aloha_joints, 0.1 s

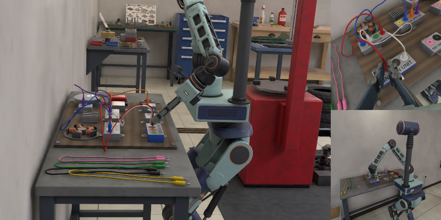R joints -49 35 41 113 -65 77 147, 271 375 89, 64 -23 -73, -34 -94 0, 11. Torso joints 306. Base. Camera 440 2002 548, -12 -96 -25, -99 11 5
[-0.852, 0.603, 0.724, 1.976, -1.140, 1.352, 2.558, 0.08, 0.306, 0.000, 0.000, 0.000]

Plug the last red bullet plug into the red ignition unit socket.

[-0.856, 0.610, 0.719, 1.979, -1.146, 1.348, 2.567, 0.00, 0.306, 0.000, 0.000, 0.000]
